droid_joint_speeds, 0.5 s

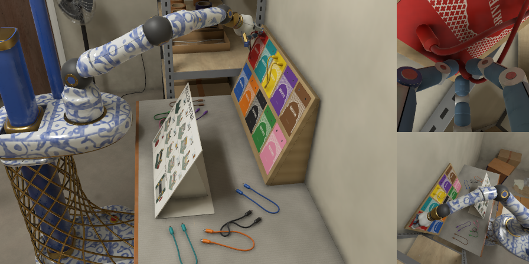R joints 16 59 66 70 -68 23 -83, 779 284 335, 69 52 -51, -67 73 -17, 11, tips 0 -14 146, 12 6 147, -11 6 147. Torso joints 584. Base. Camera 336 -1326 963, 10 81 -57, 99 -12 -1

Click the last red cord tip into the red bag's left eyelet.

[-0.14, -0.21, -0.34, 0.11, -0.20, -0.14, 0.50, 0.85, 0.000, -0.004, 0.000, 0.013, 0.006, 0.003, -0.013, 0.006, 0.003, 0.000, 0.000, 0.000, 0.000]
